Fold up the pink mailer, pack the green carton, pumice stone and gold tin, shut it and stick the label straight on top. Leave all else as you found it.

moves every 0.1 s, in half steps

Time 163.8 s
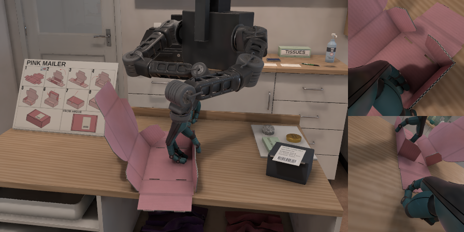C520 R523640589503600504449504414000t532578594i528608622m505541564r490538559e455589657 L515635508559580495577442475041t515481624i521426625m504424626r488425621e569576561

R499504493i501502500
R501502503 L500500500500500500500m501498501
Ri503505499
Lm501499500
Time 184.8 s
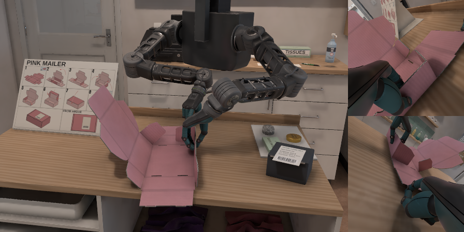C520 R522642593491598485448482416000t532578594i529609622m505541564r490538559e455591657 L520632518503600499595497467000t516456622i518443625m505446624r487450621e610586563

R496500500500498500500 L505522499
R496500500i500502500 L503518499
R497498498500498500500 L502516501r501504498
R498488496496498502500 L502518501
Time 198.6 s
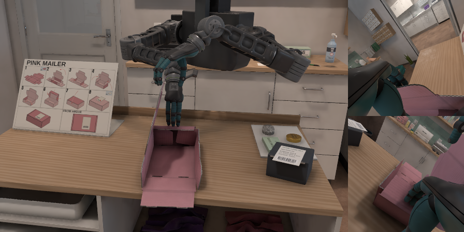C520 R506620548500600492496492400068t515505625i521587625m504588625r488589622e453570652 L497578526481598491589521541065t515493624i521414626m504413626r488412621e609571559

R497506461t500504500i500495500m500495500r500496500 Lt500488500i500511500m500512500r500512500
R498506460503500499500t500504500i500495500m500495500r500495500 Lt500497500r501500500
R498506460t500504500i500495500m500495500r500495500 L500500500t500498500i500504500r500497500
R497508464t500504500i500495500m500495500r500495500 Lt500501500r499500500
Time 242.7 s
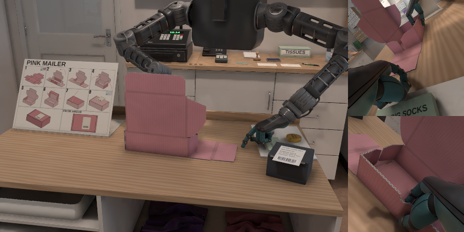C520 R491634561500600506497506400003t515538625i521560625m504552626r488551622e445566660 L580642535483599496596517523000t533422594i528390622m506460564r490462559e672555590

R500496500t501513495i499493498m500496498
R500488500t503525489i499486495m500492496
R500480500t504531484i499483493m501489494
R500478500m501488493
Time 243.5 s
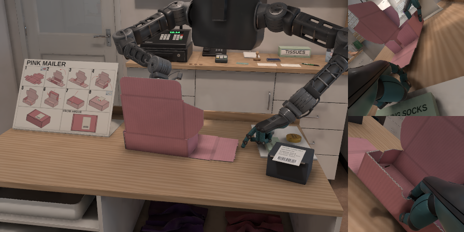C520 R491628561499600506497506400000t517543623i521556624m505552626r488551622e444564661 L580643535483599496596517523000t533422594i528390622m506460564r490462559e672556590

hold
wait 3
Rt501527486m501486492
L499498497
hold
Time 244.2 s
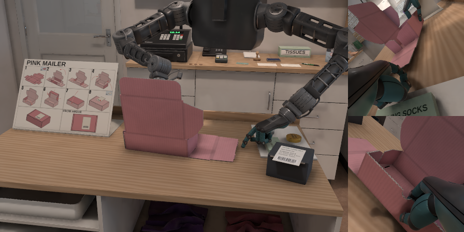C520 R491628561500600506497506400000t516543623i520556624m505552626r488551622e444564661 L580642535483599496596517523000t533422594i528390622m506460564r490462559e672556590

hold
hold
L493502501500502500500
L487504499500504500500
L484504500500506500500
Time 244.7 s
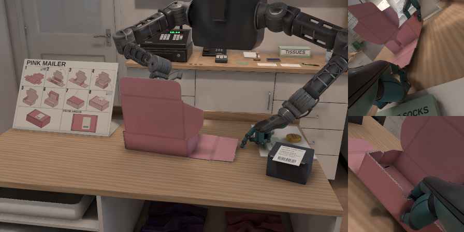C520 R491628561500600506497506400000t516543623i520556624m505552626r488551622e444564661 L579643535483599496596517522000t533422594i528390622m506460564r490462559e671556590

L489502499
L494500499
hold
hold
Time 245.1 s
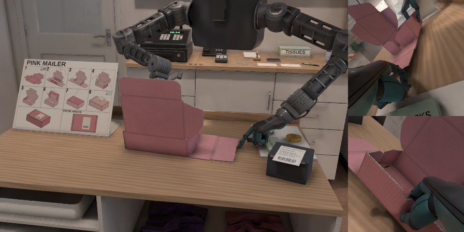C520 R491628561500600506497506400000t516543623i520556624m505552626r488551622e444564661 L577643535483599496596517520000t533422594i528390622m506460564r490462559e670557589

Rt500526486m500485491
hold
R500504500
R501512503 L499500502
R501522505
R502524508e501504503 L498500503
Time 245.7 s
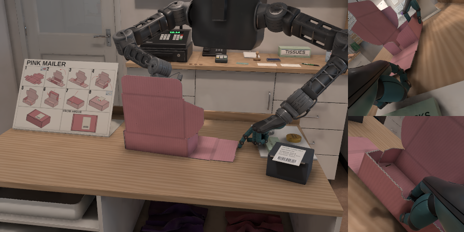C520 R491631562500600506497506400000t516542623i520556624m505552625r488551622e444565661 L577643535483599496596517520000t533422594i528390622m506460564r490462559e670557589

R501524507
R501522505
R501520503 L499500502
R502518501
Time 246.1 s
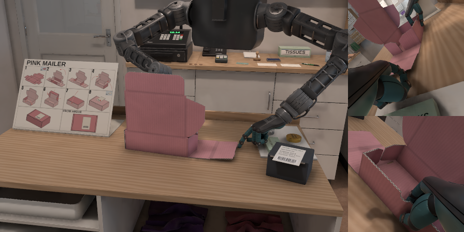C520 R492634563499600506497506400000t516542623i520555623m505551625r488551622e445566661 L577643535483599496596517520000t533422594i528390622m506460564r490462559e670557589

R500514500 L497492501501500503500i501499499
L496482502499500506500
L494472503499502511500i501499499
L491468504499502511500
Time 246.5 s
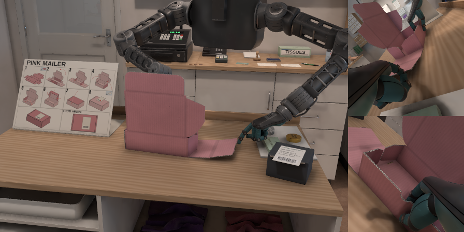C520 R492634563500600505497505400000t516541623i520554623m505551624r488551622e445566661 L576639536478598496596522520000t533422594i528392622m506460564r490462559e672556590

L491474504498500508500i501498499
L494486503
hold
hold
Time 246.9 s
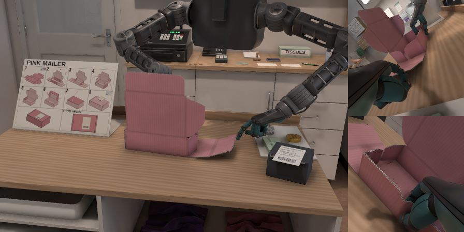C520 R492634563500600505497505400000t516541623i520554623m505551624r488551622e445566661 L575636536476597495595524520000t533422594i528392622m506460564r490462559e673555591

L490484506500502504500
L478466510499502506500
L467452506501510503500
L458446497501520498500
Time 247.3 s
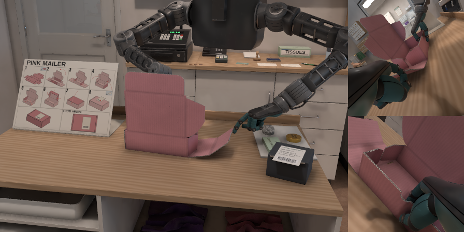C520 R492634563499600505497505400000t516541623i520554623m505551625r488551622e445566661 L570630537474596496595527516000t533422594i528392622m506460564r490462559e673554591

L446438481501528489500i502497499
L435434468500532484500
Rt499528486i500487495m500487493 L428434457500534479500i501496499
L424442456500534479500e400504434
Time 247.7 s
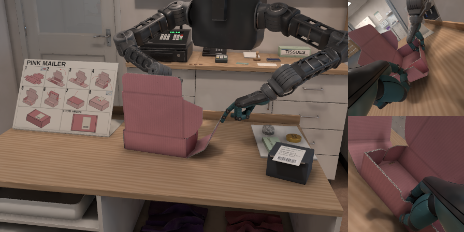C520 R492634562499600505497505400000t516541623i521555623m505551625r488551622e445566661 L559619532482598500598518497000t533422594i530391621m506460564r490462559e661557582

L417452464499532486500i500496499e396502441
L419460472498526492500i499497499e401500451
L445478487500516496500
Li499498499
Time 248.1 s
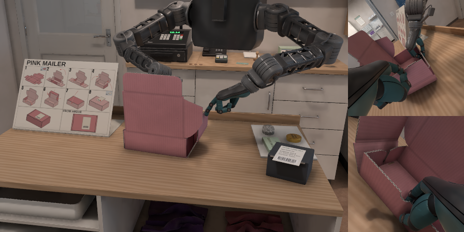C520 R491634562499600505497505400000t516541623i522555624m505550625r488551622e445567661 L544611526490599503597511479000t533422594i529388621m506460564r490462559e643557572

L500500500
hold
Li499500500
Lt500501503i499502501
Lt499515516i497503502m500502512r500502505
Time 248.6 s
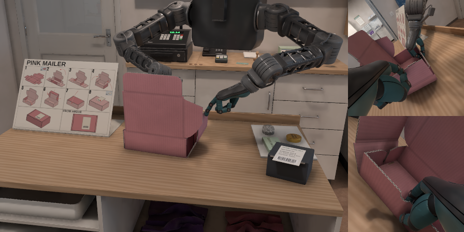C520 R491634562499600505497505400000t516541623i522555624m505551625r488551622e445567661 L544610526490599502597511479000t533422595i529389621m506460564r490462559e642557572

Lt494541529i496503502m499490540r499502528
Lt489568527i494503502m499459556r498480555
Lt487568513i496502501m498436543r498444555
Lt488550500i497501501m499446519r498432531
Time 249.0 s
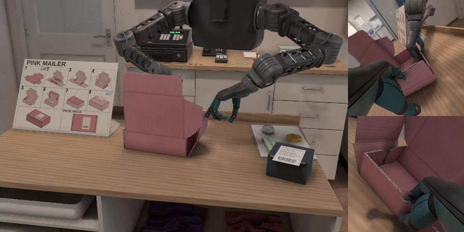C520 R491634562499600505497505400000t516541623i522555624m505551625r488551622e445567661 L544611526490599502597511479063t523487627i523394624m504423623r489442616e642557572

Lt492526496i498500500
Lm500491499r500480498
Lm500495499r500493498
Lm500495499
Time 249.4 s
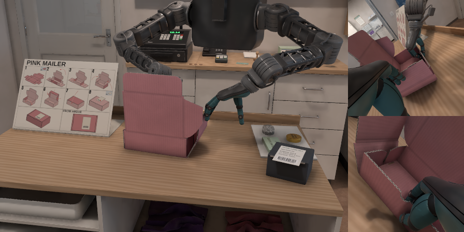C520 R491634562499600505497505400000t516541623i522555624m505551625r488551622e445567661 L544611526490599502597511479096t515512623i521395624m504396626r488395622e642557572

R501514505t499529485i498485493m500487492 L490498510499506497500t500491501i500505501m500504500r500504499
R501518505 L466494527499516495500m500505500r500505500
L451492534499518495500t500492501i500504501m501505500r500505500
L449494529t500494500i500499499m501505500r500505500
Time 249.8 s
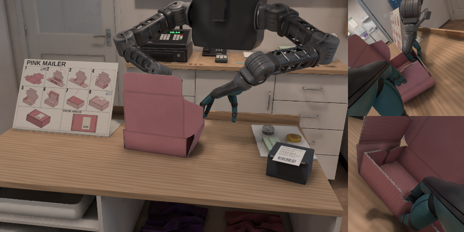C520 R491634562499600505497505400000t516541623i521555623m506551625r488551622e445567661 L539609530492600502595508471087t515503624i521403627m504400625r488399621e638557570

L458498517499504497500t500494500m500505500r500505500
L460502514t500495500m500505500r500505500
L463506513t500494500m500505500r500505500
L465510512t500494500m500505500r500505500e475498495
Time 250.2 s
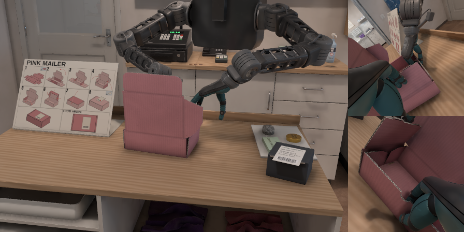C520 R491634562499600505497505400000t516541623i521555623m506551624r488551622e445567661 L530609533493600502595507470076t515496624i520405627m504407625r488405621e631558569

L467514513t500495500i501491498m500505500r500505500
L470516513t500495500m500505500r500505500
L471518511t500496500m500505500r500505500
L473520510t500496500m500505500r500505500
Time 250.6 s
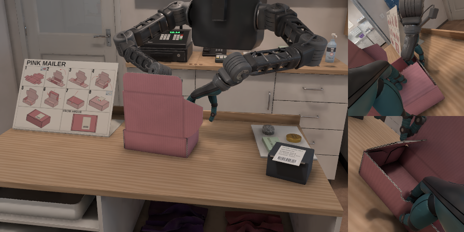C520 R492634562499600505497505400000t516541623i521555623m506551624r488551622e445567661 L524612535493600502595507470068t515490624i521402627m504414625r488412621e626558568

L477520508t500496500m500505500r500505500
L482522508m500505500r500505500
L485522505t500497500m500505500r500505500
L489524507t500497500m500505500r500505500
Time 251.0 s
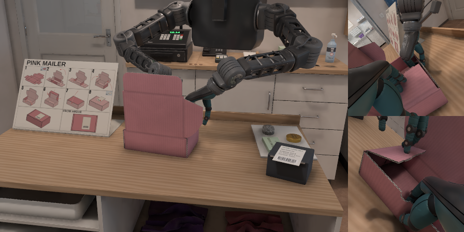C520 R492634562499600505497505400000t516541623i521555623m506551624r488551622e445567661 L520616536493600502595507469061t515486624i521399626m504420626r488418621e623560568

L492524507t500497500m500505500r500505500
L493524505t500497500i500497499m500505500r500505500
L491522504t500502500i500497499m500505500r500505500
Rt498530485m499486492 L487522506t500503500m500505500r500505500
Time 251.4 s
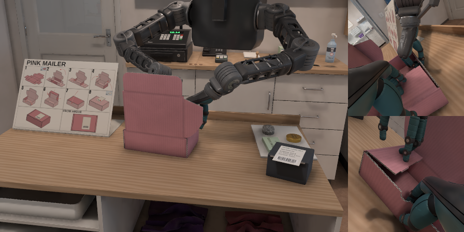C520 R491634562499600505497505400000t516541623i521555623m506551624r488551622e445567661 L517620537493600502595508469056t515483624i521399626m504427625r488425621e621562569

L487526506m500505500r499505500
L490534506m500504500r499505500
L496538502m500503501r500505500
L502540501m500503501r500505500
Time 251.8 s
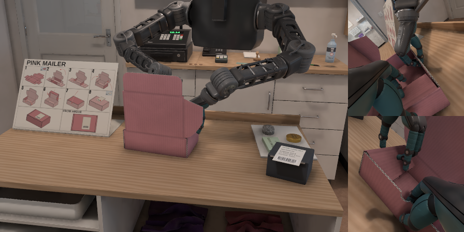C520 R492634562499600505497505400000t516541623i521554623m506551625r488551622e445567661 L515625538493600502595508469055t515486624i521398625m504435624r487431621e618565570

L510538499m500497501r500498501
L513538501t500492499i500502500m500499500r500487500
L515534497
L515530497m500502500e502504501
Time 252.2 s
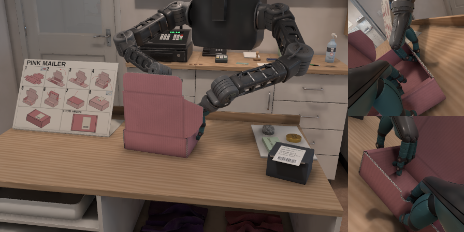C520 R492634562499600505497505400000t516541623i521555623m506551625r488551622e445567661 L516632537493600502595508469048t515480624i521403627m504432625r487422622e617568571

L515526497t500497500i500499500m500504500r500499500
L516522496t500498500
L515518497t500497500i500499500
L515514497t500496500i500501500m500505499r500501500
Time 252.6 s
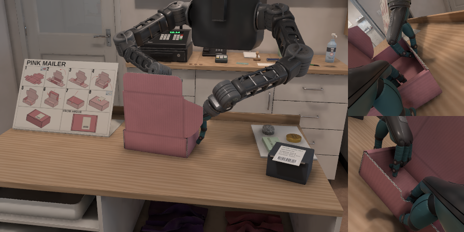C520 R492634562500600505497505400000t516541623i521555623m506551625r488551622e445567661 L517635537492600502595508469045t515477623i521402627m504432625r487421622e617568571

L515514497t500496500i500503501m500506499
L515512497t500496499
L514510499t500496499i500502500m500508498
L514506499t500496499i500502500
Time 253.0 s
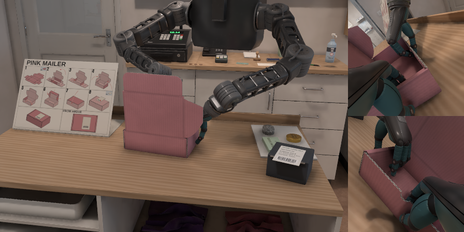C520 R492634562500600505497505400000t516541623i521555623m506551625r488551622e445567661 L518635537492600502595508469039t515472623i521406627m504430626r487422622e618569571

L513500498t500496499i500502500m500509498
L513494498t501496499i500502500m500510498
L513492498t501494499i500505500m500513498r500503500
R501518507 L508490498t501494499i500505500m500513497
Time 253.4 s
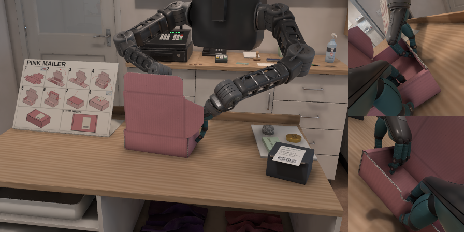C520 R492634562500600505497505400000t516541623i521555623m506551625r488551622e445567661 L519634537493600502595508469033t516468622i521409627m504430626r487422622e619568571

L505490499t500493498i500505499m501514496r500504500
L504490498t500492497i500505499m501515495r500503500
Lt500490497i500505499m501515495r500503500
Lt501488496i500505500m500517495r500504500
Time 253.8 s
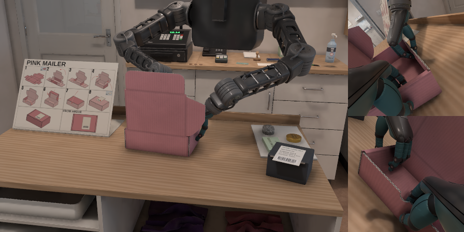C520 R492634562500600505498505400000t516541623i521554623m506551625r488551622e445567661 L519633537493600502595507469026t516465622i521417626m504432627r487427622e619568571

Lt501486495i500506499m500519494r500504500
Lt501483494i500506499m501521493r500504500
Lt501481494i500507499m502523493r500505500
Lt502479492i500506499m502524492
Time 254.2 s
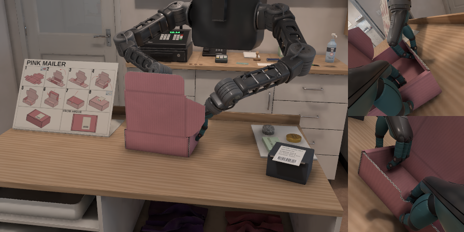C520 R492634562500600505498505400000t516541623i521555623m506551625r488551622e445567661 L519633537493600502595507469022t516465622i521424625m504433629r487431622e619568571

L504492498t502477491i500506499m501526491r500504500
L504490498t502474490i500505499m500528490r500505499
L504490498t501473489i500504499m500528489
Lt502472487i500503499r501505498
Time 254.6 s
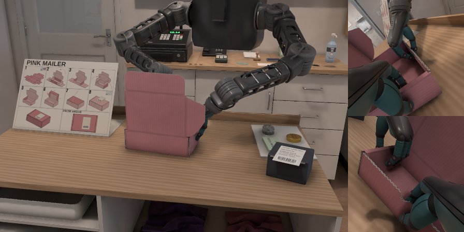C520 R492634562500600505498505400000t516541623i521555623m506551625r488551622e445567661 L519632537493600502595508469017t516464624i521432624m504433631r487434622e619567571

Lt502471486m501529487
hold
Rt497530484 Lt500469485i500502500m497529487r500503499
Lt501466483i500506499m499532486
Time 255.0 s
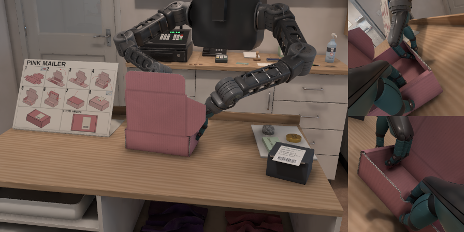C520 R492634562500600505498505400000t516541623i521554623m506551625r488551622e445567661 L519632537493600502595507469015t518464624i521433624m506434631r488435621e620567571

Lt501465483
Lt502465482i500505499m501532486
L501494498
L497492501t504468483i500504499r500503499
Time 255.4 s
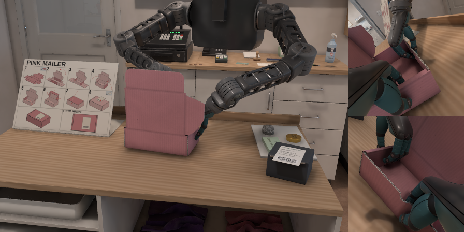C520 R492634562500600505497505400000t516541623i521554623m506551625r488551622e445567661 L520632536493600502595507469004t515458623i521438623m503441630r488437621e620567571

L497490501
Lm503527486r500502500
L499494502t504467482i500503499m503527485
hold
